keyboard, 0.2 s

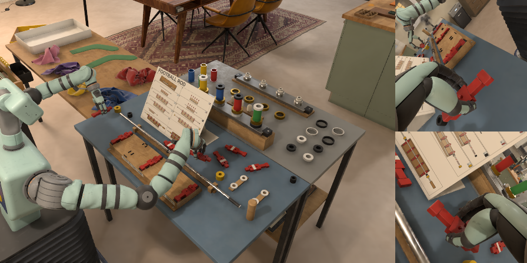R 8 1018 1071, 1 100 0, 47 0 88, 28, tips 13 17 104, 18 57 106, 4 57 106. L -507 1014 1395, 0 100 0, -69 0 73, 28, tips 13 -18 105, 17 -58 105, 4 -58 106. Base. Camera 1089, 0 64 77, 100 0 0

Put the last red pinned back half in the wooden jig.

R> a16 r14 s12 q8 x14 L> d29 r15 s34 x15
